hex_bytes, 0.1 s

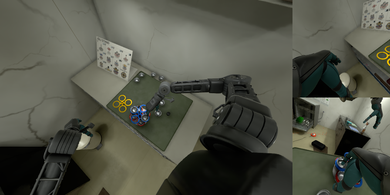R 47 707 234, 6 99 -15, -85 -3 -53, 42, tips 15 8 124, 15 86 126, 6 43 74, -10 40 66. L -346 567 95, 0 100 0, 76 0 -65, 96, tips 15 12 123, 21 -106 124, 4 -106 125, -13 -107 122. Base. Camera 1674, 0 89 45, 100 0 0

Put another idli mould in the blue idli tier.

7F67778377E9838874908800800800800800800800800800800800800800800800800800800000800800800800800800800800800800800800800800800
